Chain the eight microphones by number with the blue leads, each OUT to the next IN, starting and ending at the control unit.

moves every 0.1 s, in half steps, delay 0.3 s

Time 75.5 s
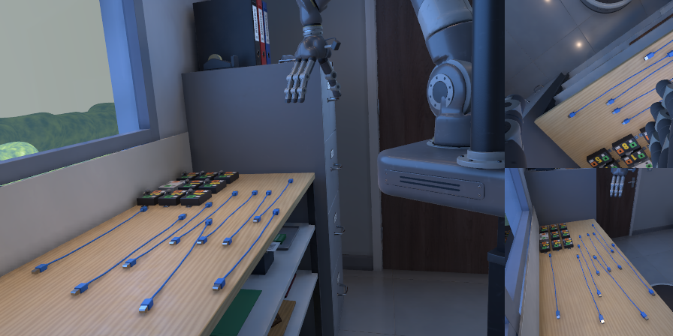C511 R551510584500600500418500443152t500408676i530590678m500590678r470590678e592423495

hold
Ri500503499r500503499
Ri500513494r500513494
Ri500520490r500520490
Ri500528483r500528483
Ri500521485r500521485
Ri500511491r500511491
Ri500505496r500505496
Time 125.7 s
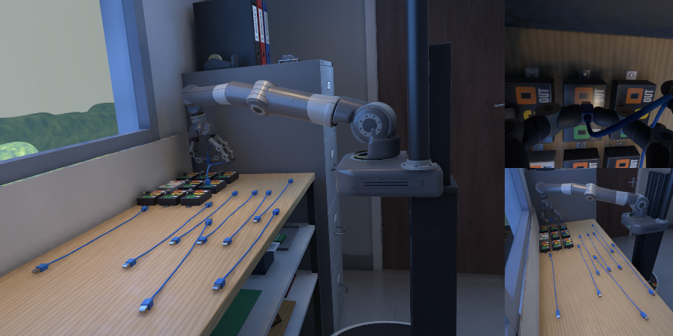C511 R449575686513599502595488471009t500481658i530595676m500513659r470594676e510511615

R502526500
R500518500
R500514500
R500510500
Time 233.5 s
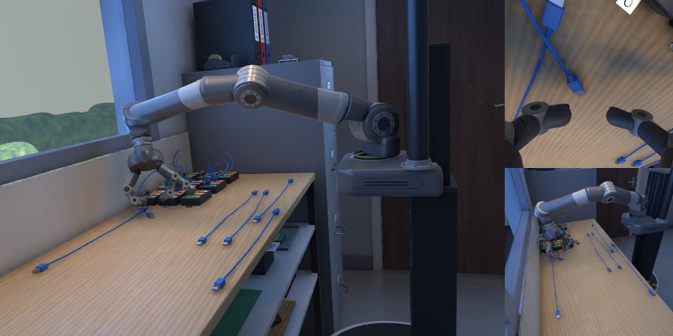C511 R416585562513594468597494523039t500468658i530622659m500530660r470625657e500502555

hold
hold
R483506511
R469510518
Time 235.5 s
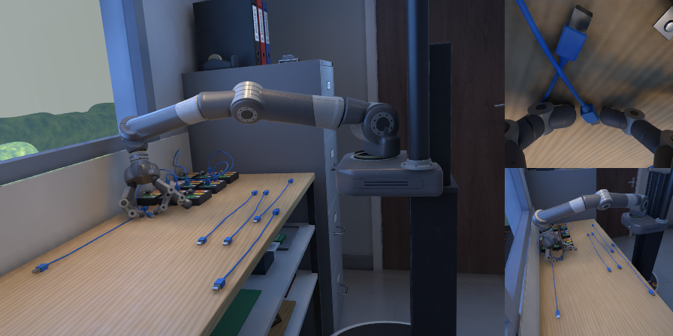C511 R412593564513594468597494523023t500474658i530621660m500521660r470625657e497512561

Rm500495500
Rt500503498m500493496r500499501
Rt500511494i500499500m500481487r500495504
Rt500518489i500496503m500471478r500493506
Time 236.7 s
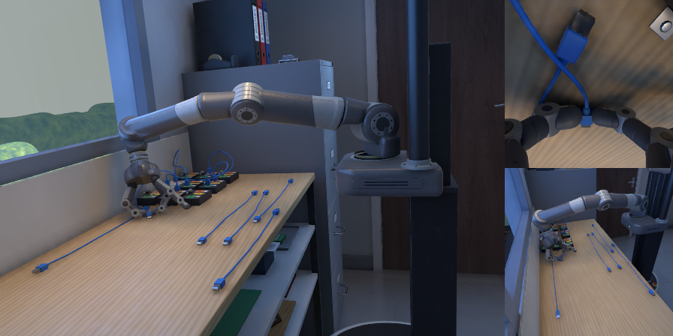C511 R412592564515594469597492523009t500480657i530615665m500513659r470611668e497512561

R529440522540512508500t500516491i500492505m500473482r500495502
R534452528550514509500t500518489m500470479r500498501
R538466532556516508500t500520488m500468476r500498501
R538482532558516506500i500499500r500496501
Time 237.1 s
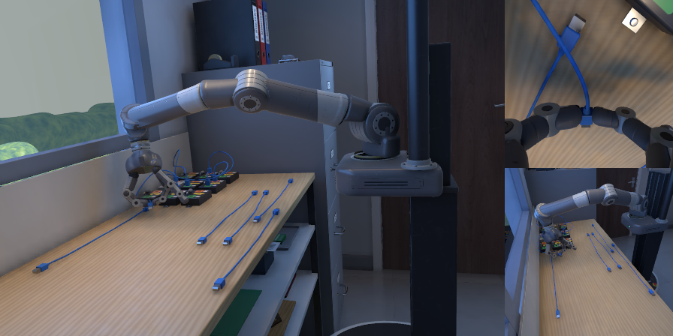C511 R415582567509598483598494517009t500480657i530604672m500513659r470602674e504498546

R538492532560516504500r500498501
R540496533560518500500r500497501
R538496532560518498500i500497501r500497501
R538498534560518498500
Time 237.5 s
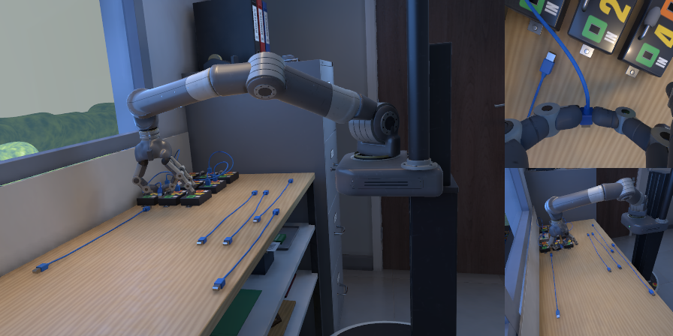C511 R423576575504598522600495502009t500480657i530600675m500513659r470597675e513497523

R538498532560518496500i500496501
R538498532559518492500
R536500532557518490500
R532504528551516489500
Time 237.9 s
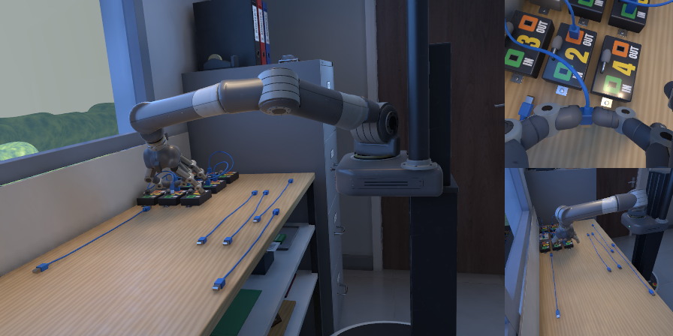C511 R432574583511579560599497487009t500480657i530597675m500513659r470594676e518512507

R525506522539514490500
R517506515524510494500t500519489i500499501m500470478
R509506509514504497500t500517490i500498501m500472481r500499500
Rt500514493i500494503m500477486r500495502
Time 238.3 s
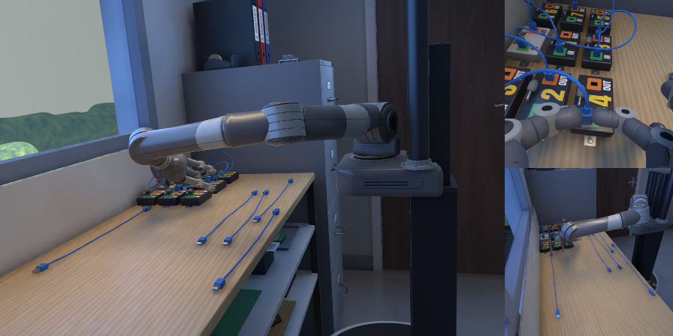C511 R440573590524550583596497473009t500480657i530595676m500513659r470594676e517530504

Rt500510495i500493503m500482490r500494502
R500500502t500509495i500497501m500484491r500498501
Ri500501499r500502500
Ri500504499r500504499
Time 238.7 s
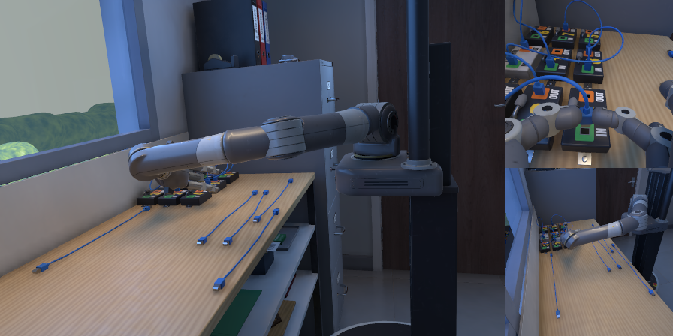C511 R442574591528542586595498470009t500480657i530592677m500513660r470591677e517533504

hold
hold
R500508500500502500500i500501499r500502499
R502518502500504502500
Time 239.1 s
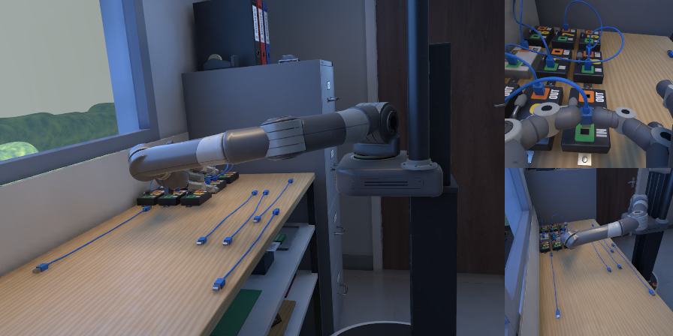C511 R442574591528542586595497470010t500480657i530593677m500513660r470593677e517533504

R502526502
R500528500500502502500
R500524500
R500520502
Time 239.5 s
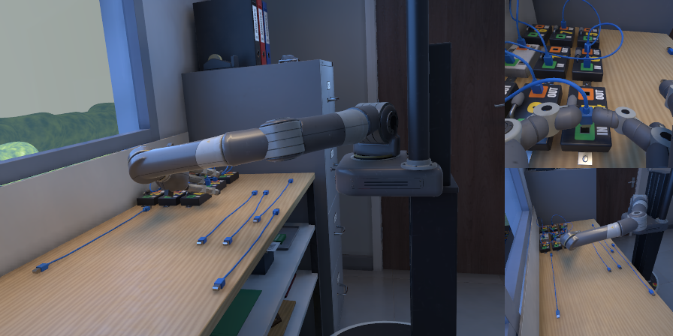C511 R442578592529542586595498468010t500480657i530594676m500513660r470594677e516535505

R500514502
R500512500t500510495m500483490
Rt500513494i500501500m500479488
R500510502t500515493m500476485
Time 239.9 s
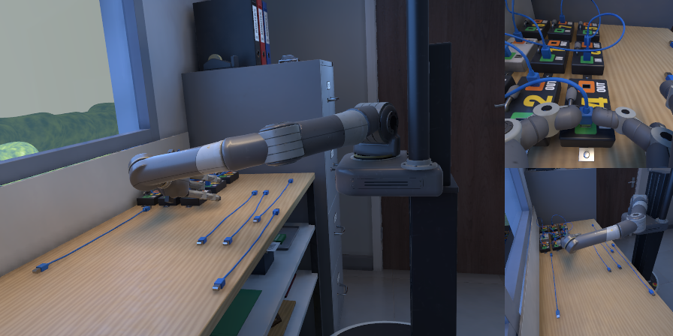C511 R442581592530542586595499468010t500480656i530594676m500513659r470594677e515537506

Rt500517491m500473482
Rt500519489m500471479
R500500500t500520488m500468476
hold
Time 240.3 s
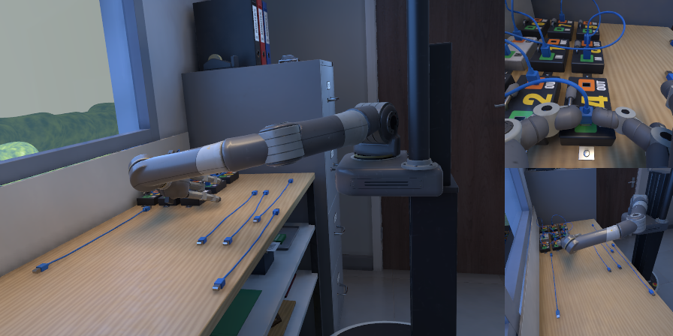C511 R442582592530542586595499468009t500480656i530595676m500513659r470594677e515537506

hold
hold
hold
hold
hold
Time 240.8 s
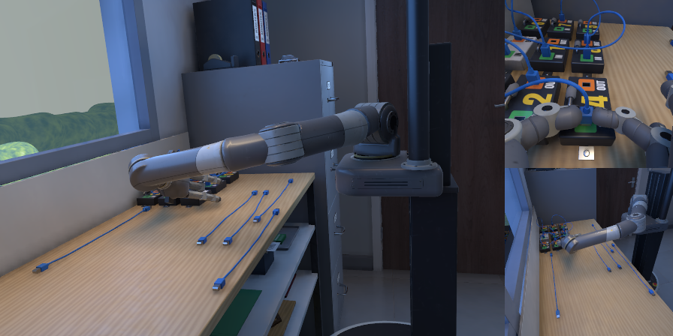C511 R442582592530542586595499468009t500480657i530595676m500513659r470594677e515537506

hold
Rm500469477
R500504502t500510495m500483491
R500506502498500502500t500499500m500499500
Rt500498500m500501500
R500508502496500500500t500497500m500502500
Rt500497500m500503500
R502500500496500502500t500492500i500510495m500510500r500510495
R502498500492504503500t500493501i500517491m500511500r500517491
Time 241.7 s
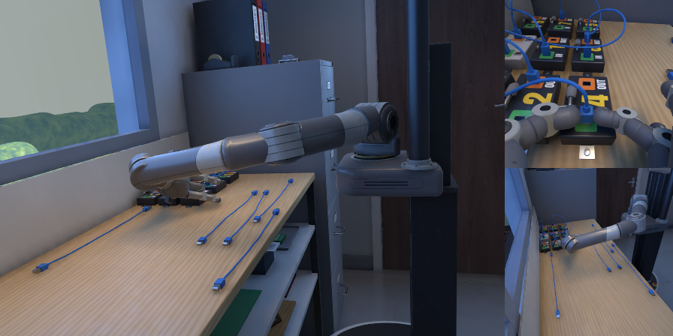C511 R442583592529544585595499468014t500478657i530595676m500515660r470594677e515536506

R500498500486510505500t500497501i500517490m500507500r500520488
R500500504473518510500t500501501i500516489r500516489
R500500504461526516500i500513490r500514490
R502498504455534521500i500510492r500510492
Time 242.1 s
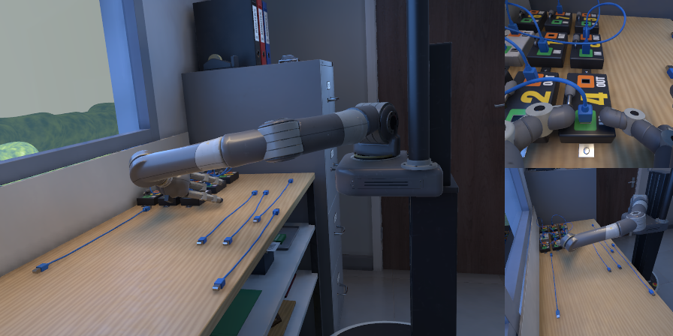C511 R442583591531550581593499464030t500471657i530610669m500525660r470609669e514533507

R502498504452538527500i500506495
R502498502452540531500
R502498502454542533500
R500498504460550534500i500501499
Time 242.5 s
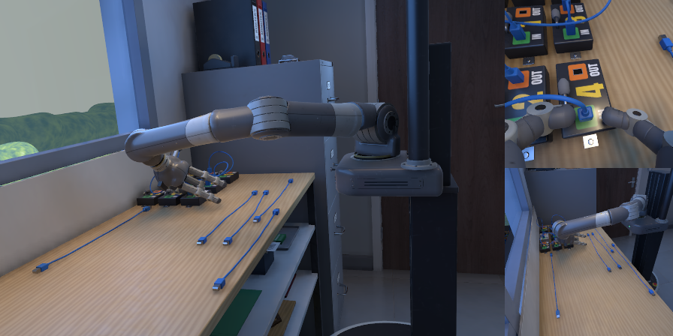C511 R442584592537577552583499444028t500473658i530623659m500525660r470623658e508517519

R500498504466558534500
R500500502472566536500
R502500502478572537500
R502500502484572539500
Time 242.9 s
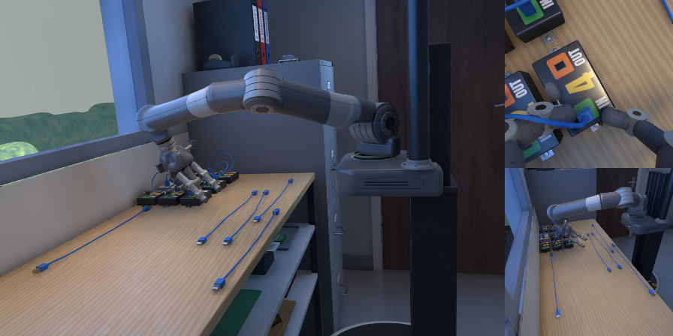C511 R442584591526596514556497417028t500474658i530624657m500525660r470624657e508501530

R504502502490572539500
R504504502494568536500t500499501e537476456
R502504502498560532500
R500500502502544524500t500499501
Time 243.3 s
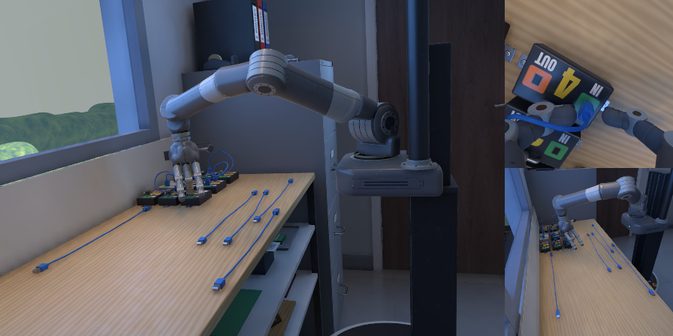C511 R441583591497600495505495400027t500474657i530625657m500525660r470624657e513490529

R502498500503528516500
R500498500501512508500t500499500
hold
hold
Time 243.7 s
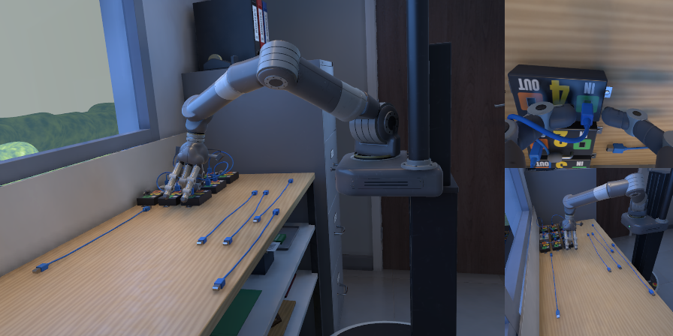C511 R441584591477597500471493405028t500473658i530625657m500525660r470624657e520488520

hold
hold
R500498500
R500496500
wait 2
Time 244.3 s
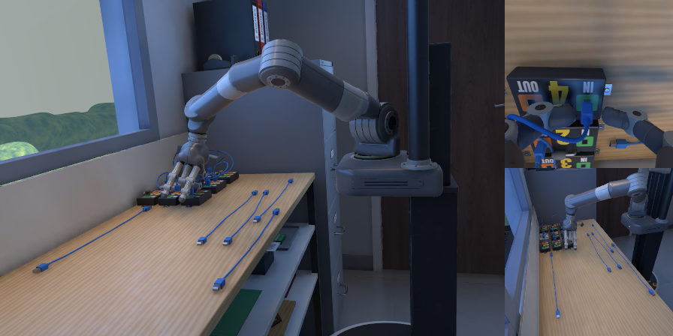C511 R441584591476597500470493405029t500473658i530625657m500525660r470624657e520488520

hold
Rt500505500m500495500
hold
Rt500505500m500495500
Rt500504500m500495500
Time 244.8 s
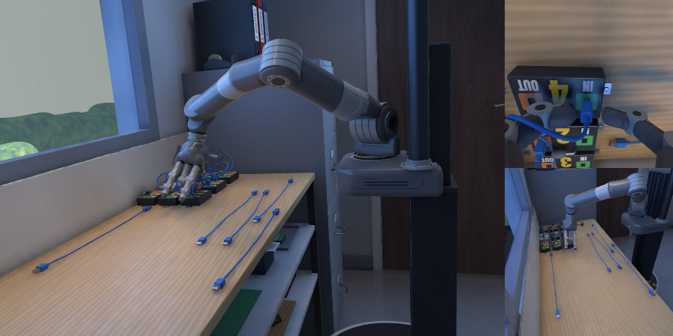C511 R441583591477597500471493405027t500474658i530625657m500524660r470624657e520488520

Rm500495500
Rt500503500m500495500
Rt500504499m500495500
Rt500499499m500495500
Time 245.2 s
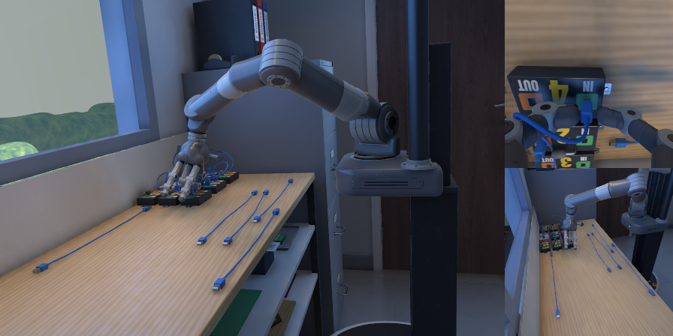C511 R441583591477597500470493405015t500479658i530625657m500517660r470624657e520488520

Rm500498500
Rt500509495i500497503m500486492r500497503
Rt500519489i500493506m500474481r500493506
Rt500526484i500493506m500466471r500493506
